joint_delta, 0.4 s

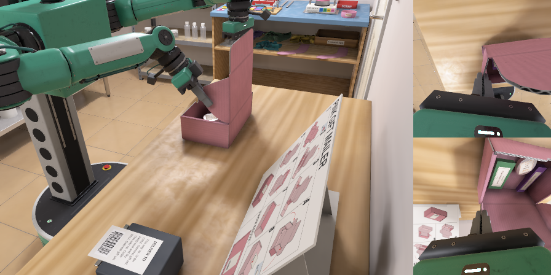R joints 101 41 -96 108 -112 66 56, 667 -125 154, 57 19 -80, -31 95 0, 2. L joints 101 26 -87 79 98 -99 35, 672 131 199, 1 1 -100, -31 -95 -1, 2. Torso joints 511. Base. Camera 994 -895 567, -34 77 -54, 92 38 -3

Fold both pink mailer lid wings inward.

R506440481519407600737501 L501504499548479528705501 B500500500
